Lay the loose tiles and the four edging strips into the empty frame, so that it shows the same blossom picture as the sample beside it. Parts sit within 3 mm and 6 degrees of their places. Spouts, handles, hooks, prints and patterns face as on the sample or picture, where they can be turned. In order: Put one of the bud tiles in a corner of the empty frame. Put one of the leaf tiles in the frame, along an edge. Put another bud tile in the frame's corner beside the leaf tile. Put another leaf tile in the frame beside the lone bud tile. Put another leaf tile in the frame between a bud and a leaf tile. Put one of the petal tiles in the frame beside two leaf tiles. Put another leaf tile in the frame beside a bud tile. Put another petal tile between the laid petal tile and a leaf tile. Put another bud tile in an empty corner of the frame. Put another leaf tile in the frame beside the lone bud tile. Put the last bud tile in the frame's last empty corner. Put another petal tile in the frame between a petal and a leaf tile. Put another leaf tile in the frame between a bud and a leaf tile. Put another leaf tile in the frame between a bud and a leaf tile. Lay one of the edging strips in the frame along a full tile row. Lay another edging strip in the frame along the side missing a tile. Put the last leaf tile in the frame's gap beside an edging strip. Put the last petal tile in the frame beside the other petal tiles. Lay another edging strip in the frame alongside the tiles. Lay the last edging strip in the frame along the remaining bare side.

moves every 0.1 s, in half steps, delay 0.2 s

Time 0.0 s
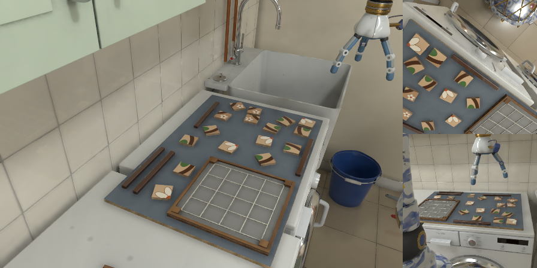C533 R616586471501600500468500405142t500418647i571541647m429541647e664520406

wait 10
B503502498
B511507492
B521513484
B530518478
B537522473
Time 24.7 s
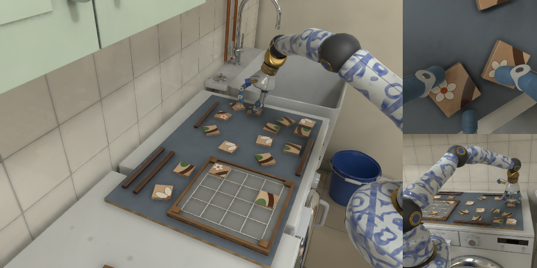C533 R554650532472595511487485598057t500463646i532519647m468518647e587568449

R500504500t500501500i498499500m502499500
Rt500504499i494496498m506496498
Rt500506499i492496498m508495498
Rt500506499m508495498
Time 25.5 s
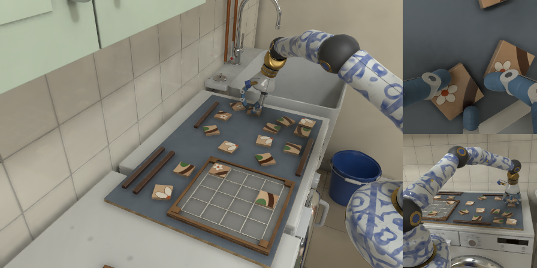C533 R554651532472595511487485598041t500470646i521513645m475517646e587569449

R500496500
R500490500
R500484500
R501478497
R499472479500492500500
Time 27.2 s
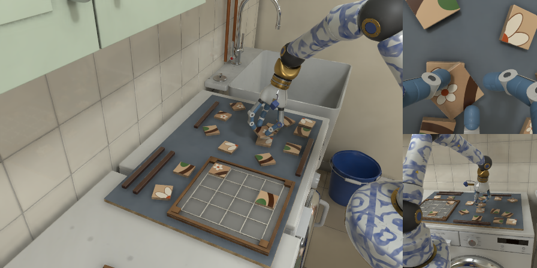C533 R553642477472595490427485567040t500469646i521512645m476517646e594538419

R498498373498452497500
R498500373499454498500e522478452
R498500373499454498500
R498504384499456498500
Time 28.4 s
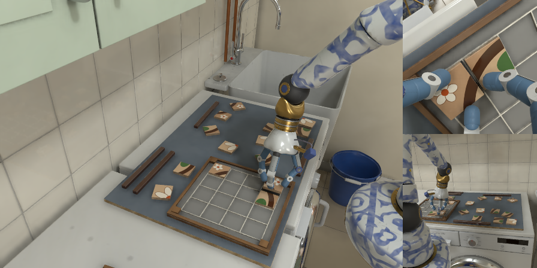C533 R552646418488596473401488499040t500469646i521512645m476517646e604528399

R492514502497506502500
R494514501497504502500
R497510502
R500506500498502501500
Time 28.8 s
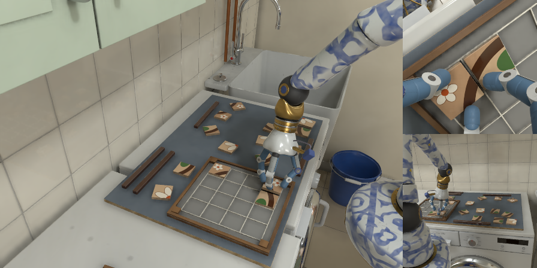C533 R551648418487595472401487501040t500469646i521512645m476517646e602529400

R500504500m504495498
R500502500500500500500t500502499i503502501m501496499
Rt500498500i507504502m496499500
Rt500495500i510506502m493501500
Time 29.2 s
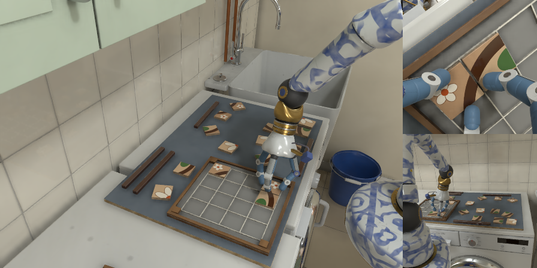C533 R551649418486595471401486503040t500469646i521512645m476517646e601529401

Rt500495500m492502500
Rt500495500
Rm497501500
Rt500499500
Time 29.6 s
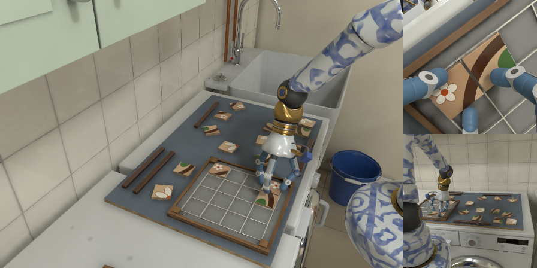C533 R551649418486595471401486503052t500465646i529517647m471517646e601529401

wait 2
R500494500
R500488500
R500478500
R502470503i501501500
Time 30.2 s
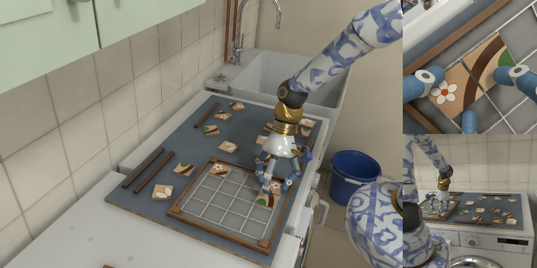C533 R551649418486595471401486503057t500463646i531518647m468518646e601529401

R510468517
R521470539
R535476565
R549482588500500500500
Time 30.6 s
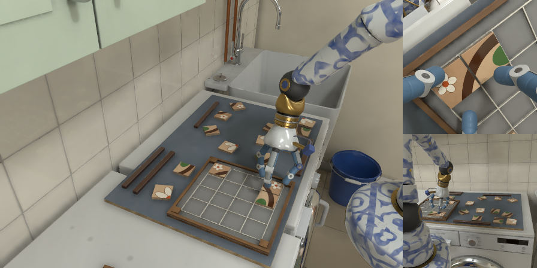C533 R552644420486595472401486503057t500463646i532518647m468518646e605527401

R557490601
R560496606e491510536
R559500609503500501500e484514540
R558502607
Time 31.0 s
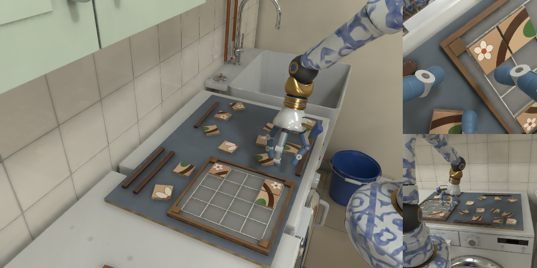C533 R561639436485595471401486503058t500463646i532518647m468518646e608527406

R561502608
R560502606
R561500608
R560502606503500501500
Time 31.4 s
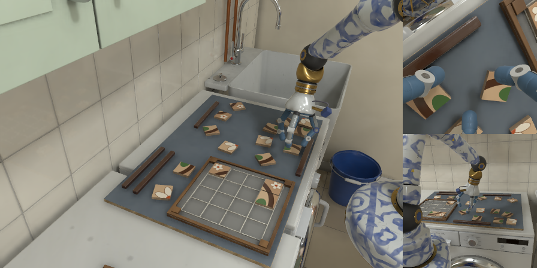C533 R574639459485595472401485503058t500463646i532518647m468518646e605530416

R556514599e490538565
R549526588
R535540565
R522548540
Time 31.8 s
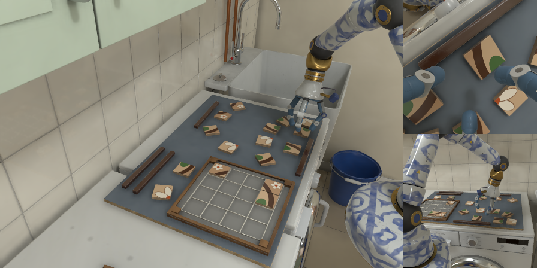C533 R587641481484595472401485503058t500463646i532518647m468518646e604537431

R509532518
hold
R500500500
hold
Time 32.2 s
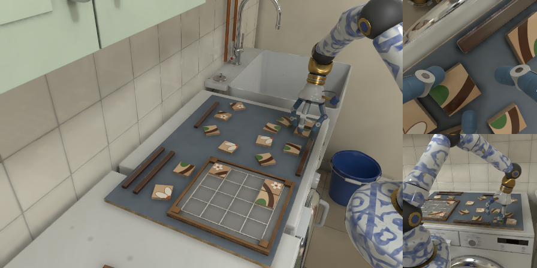C533 R593649491485595472401485503058t500463646i532518647m468518646e603545440

hold
R497504499502498499500
R495510499
R495512499502498499500
R497510499t500502500i497498500m502499500
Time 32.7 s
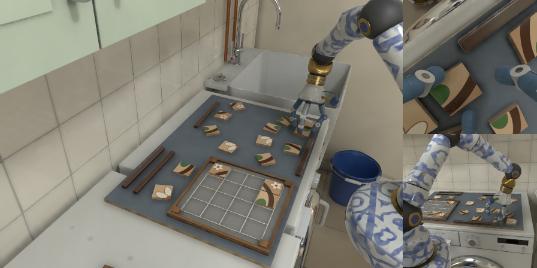C533 R593649491485595473401485502058t500463646i532518647m468518646e602545440

Rt500507500i493496500m507496500
R499502498t500506501i496498500m504498501
Rt500503500i495497499m505497499
Rt500506499i492495498m508496498
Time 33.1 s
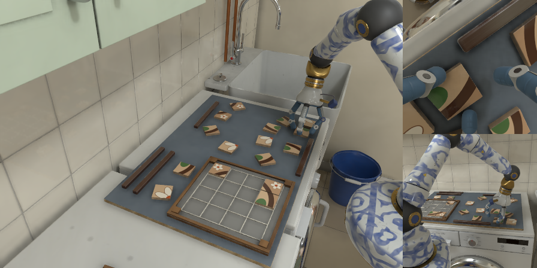C533 R592651491486595473401485501053t500465646i530517647m470517646e602546441

R500502500t500506498m508495497
hold
hold
R500496500
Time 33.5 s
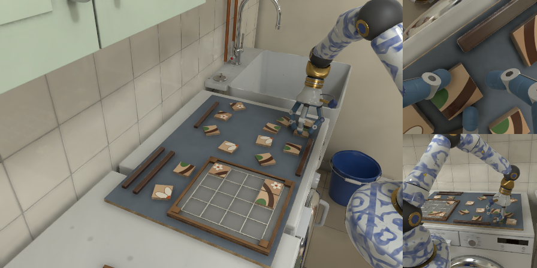C533 R592651491486595474401486501041t500470646i522512645m474516646e601546441

R500490500
R500484500
R498478497
R486472485500510500500
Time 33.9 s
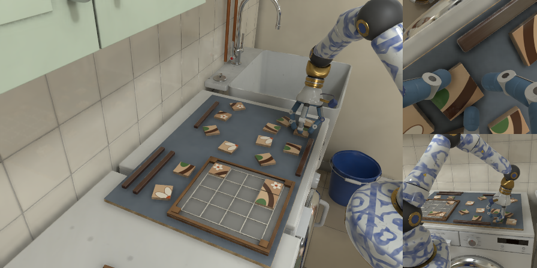C533 R592650491486595474401485501039t500470646i520511645m475517646e602545440

R468468470500524500500
R444472450500538500500
R424480429500552500500e489464427
R413490419500560500500
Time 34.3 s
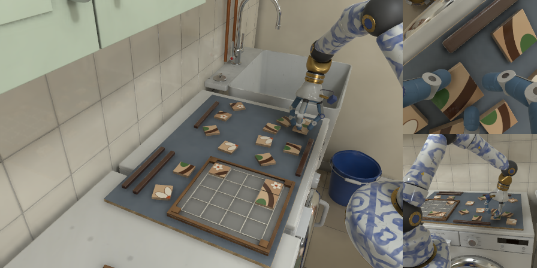C533 R589645488484595475401485509039t500470646i520511645m475517646e602541435

R409496415498564501500
R406498414498566501500
R406498414500566500500
R407498412499566498500
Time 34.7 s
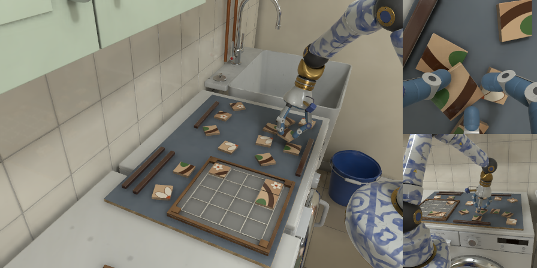C533 R570643473475596484414485549039t500470646i520511645m475517646e601534419

R407498412498568501500e488494418
R406500414498566501500
R406502414500566500500
R412506420500560500500
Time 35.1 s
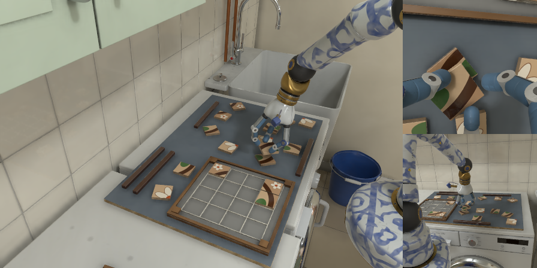C533 R550643455471596498447486583039t500470646i520511645m475517646e599530402

R423510427499552503500
R443516445499540503500
R465518465498526501500
R482512485
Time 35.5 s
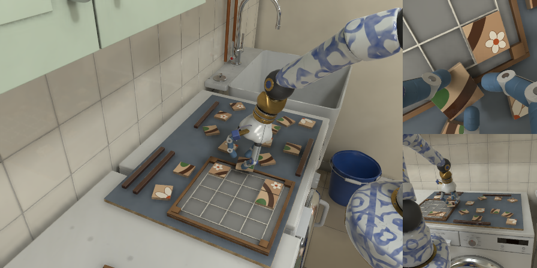C533 R531644439473596510488486598039t500470646i520511645m475517646e592535384

R493504497500504500500
hold
R502498499
hold
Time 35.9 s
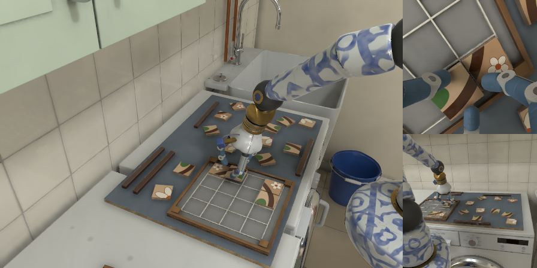C533 R526647435475596513500486599039t500470646i520511645m475517646e588539379

R500500500
R503506501499500503500
R504510502500502504500
R504510502500502504500
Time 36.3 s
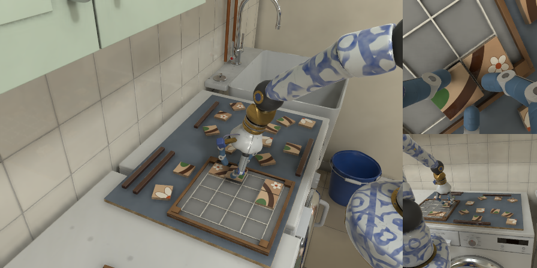C533 R526647434475596513500486599039t500470646i520511645m475517646e588539379

R500510500499502503500e495504499
hold
R500504500
Rt500502499i503502500m502496499
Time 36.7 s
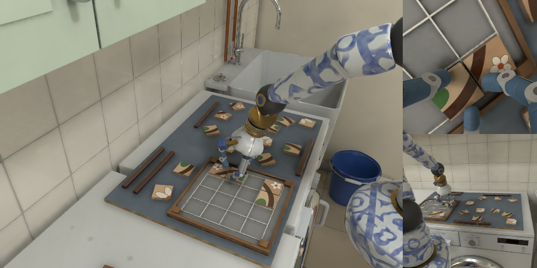C533 R527649435472595514502486599039t500470646i520511645m475517646e588538380

Rt500498500i508505501m497499500
Rt500495501i511507502m494501501
Rt500494501i510506502m493502501
Rt500494501
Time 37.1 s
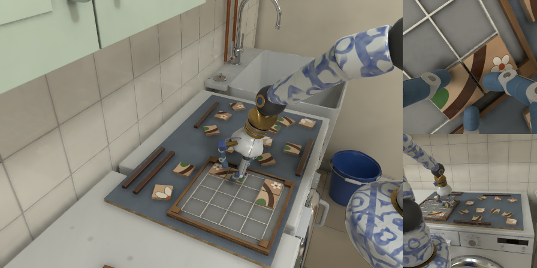C533 R527649435472595514502486599041t500469646i522513645m475516646e588539380

hold
Rt500499500m499500500
Rt500501500
hold
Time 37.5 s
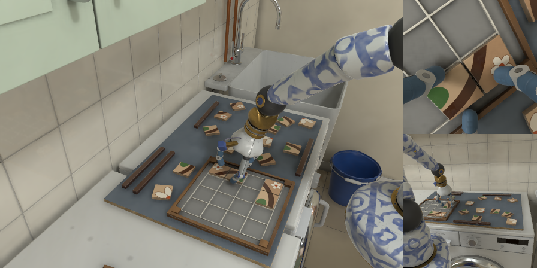C533 R527649435472595514502486599057t500463647i532518647m468518647e588539380

hold
R502494499
R502488499
R500478500
R502470503t500499500
R517468513
R535470528
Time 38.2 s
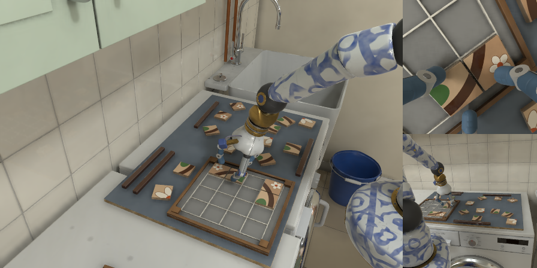C533 R527647435472595514502486599057t500464647i532518647m468518647e589538379

R562476549500498500500
R583482567502496499500
R597490575501496497500
R602496579501496497500
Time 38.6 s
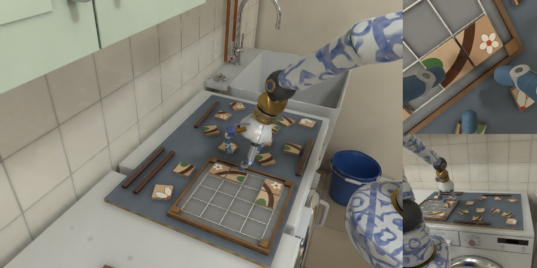C533 R534641440472595513501486599057t500463647i532518647m468518647e595533383

R603500580502496499500e533482550
R603502580
R596512573501498497500
R583524564501496497500
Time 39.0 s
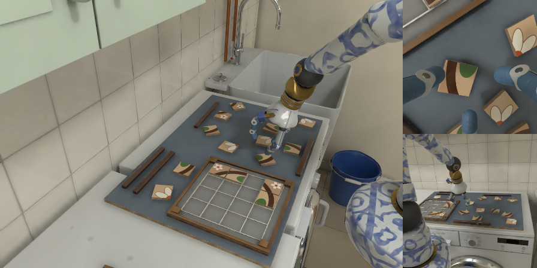C533 R555640456472595513498486599057t500463647i532518647m468518647e604527394

R562540549
R540548532
R520532514501500497500
hold
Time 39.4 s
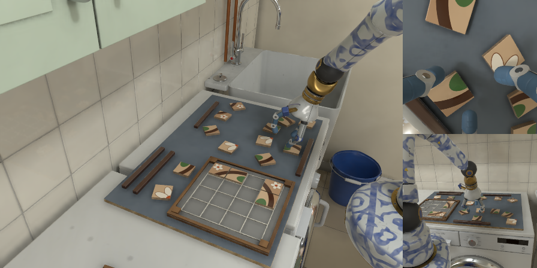C533 R573644469472595512495486599057t500463647i532518647m468518647e606527406

hold
hold
R498508501
R500514500502500499500
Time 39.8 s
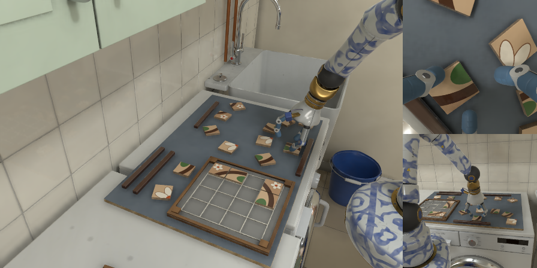C533 R576649471473595513495485599057t500463647i532518647m468518647e604529409

R500514500
R499510498t500504500i497498500m503499500
R500506500t500509500i495497500m505497500
R500504500t500506500
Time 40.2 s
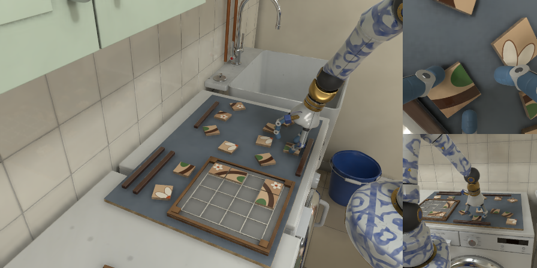C533 R576651471473595513495485599057t500463647i532518647m468518647e603530410

Rt500506500i495497500m505497500
Rt500507499i495497499m505497499
Rm505496499
Ri497498500m505496499
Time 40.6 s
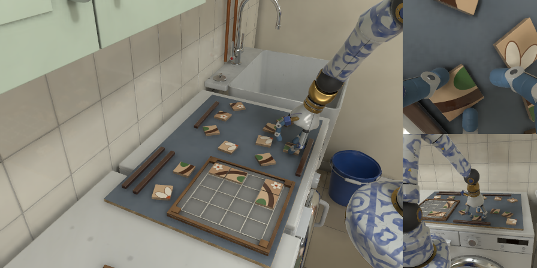C533 R576652471473595513495485599048t500468647i527516647m471517647e602530410

R499502503m502497499
Rt500504499i497498499m505496498
R499502503t500507498i494497497m508494497
R499498503
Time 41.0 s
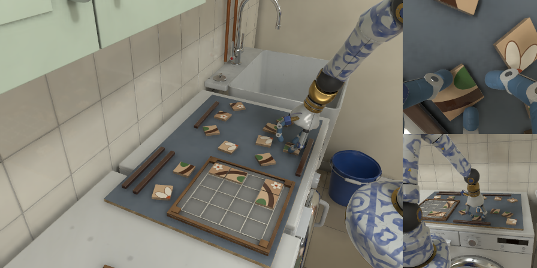C533 R576651471473595513495485599042t500471647i523513647m473517647e602530410

R499492503
R500484500t500506498
R498478497
R485474483t500504498i502501501m504494498
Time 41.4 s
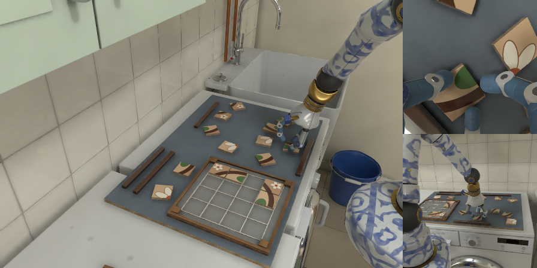C533 R576650471473595513495485599037t500472647i518510644m474519647e602530410

R471468468t500503499
R452472445500502500500
R436480426498502501500i502501501m503494499e506492445
R425490415498502501500t500505498i501500500m504494498
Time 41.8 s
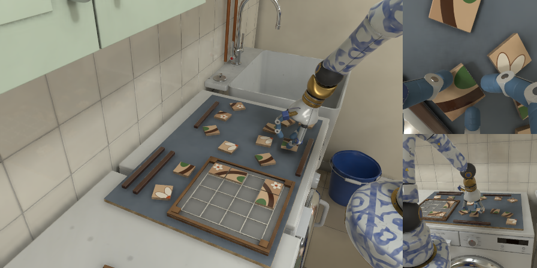C533 R572645466473595514495485599038t500471647i519511645m475518647e606527405

R421496408498502501500i499499500m505494498
R421500408498502501500t500506498
R421500408499502503500i498499499m506493497
R427504415498502501500
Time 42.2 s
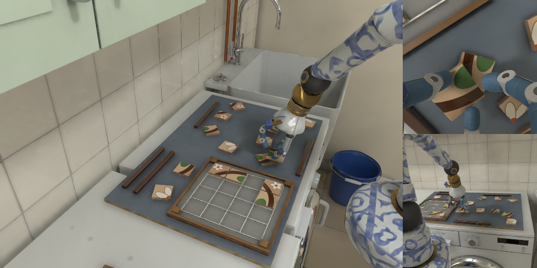C533 R555643448473595513497485599039t500471647i519511645m474518647e606527393

R435508425498502501500e475520447
R453514446e476518461
R471514464
R488510484
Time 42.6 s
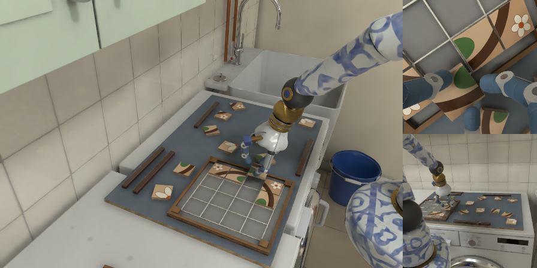C533 R540644431473595514499486599037t500471647i518510644m475518646e601530381

R495502496
hold
hold
hold
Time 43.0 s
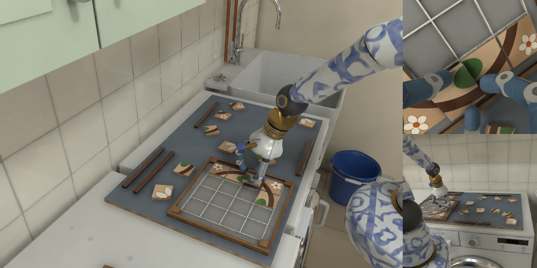C533 R538646428473595513499486599037t500471647i518510644m475518646e598532378

hold
R503508501498502504500
R504514500496504505500
R504514500
R503512498498502501500
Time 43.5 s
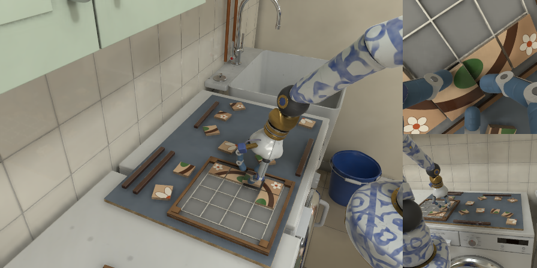C533 R538647428471595513500487599037t500471647i518510644m475518646e598532379

R503508501
Rm506493498
R500500500t500503499i503502501m503495499
Rt500497499i509505502m498498499
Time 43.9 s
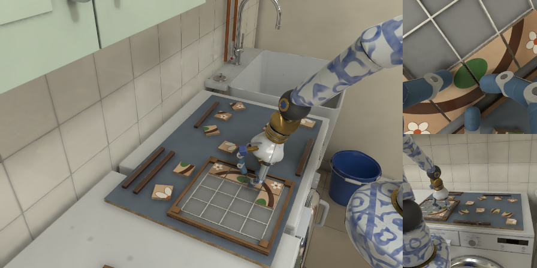C533 R538649428471595512501488599037t500471647i518510644m475518646e598532381

R500500500t500493500i513508503m494500500
Rt500492500m493500500
R500500500i507504501m494501501
Rt500498500
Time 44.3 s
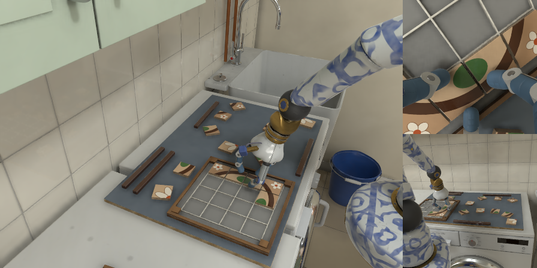C533 R538649428471595512501488599048t500467646i527516646m472517646e598532381

Rm499501500
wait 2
R500494500
R500486500
R500478500
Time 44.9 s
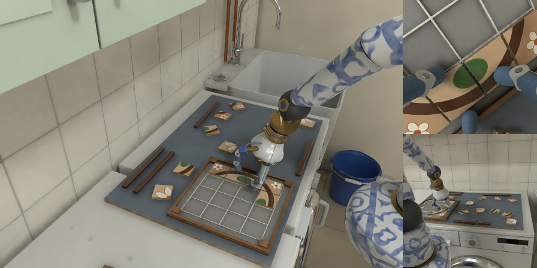C533 R538649428471595512501488599057t500463646i531518647m468519647e598532381

R502470503
R513468518
R527470537
R546476564500502500500
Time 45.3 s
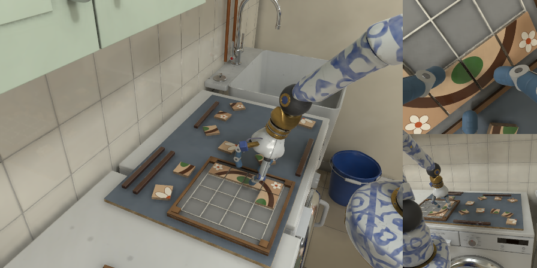C533 R539645428471595512501488599057t500463646i531518647m468519647e600530380

R560482587
R570492600502502499500e512492547
R576498606503504498500
R576500606
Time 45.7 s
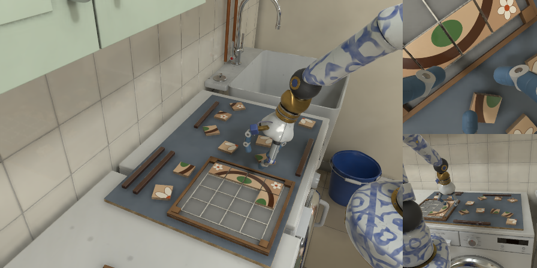C533 R548640441470595512502488599057t500463646i531518647m468519647e606527387

R577500608501502497500
R574500607501502497500
R576500606502504496500
R576502606e478520560
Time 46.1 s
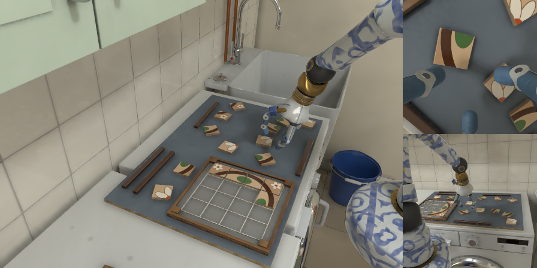C533 R564639463471595513504487599057t500463646i531518647m468519647e607526398

R577502608502504499500e477524566
R575502609502504499500
R576502606
R570512596503502498500
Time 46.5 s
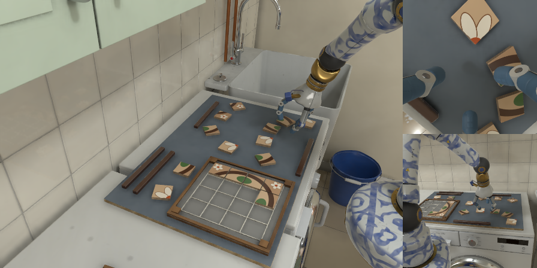C533 R581640485473595514506487599057t500463646i531518647m468519647e603530412

R561524585
R545538562502502499500
R529546541
R513532518
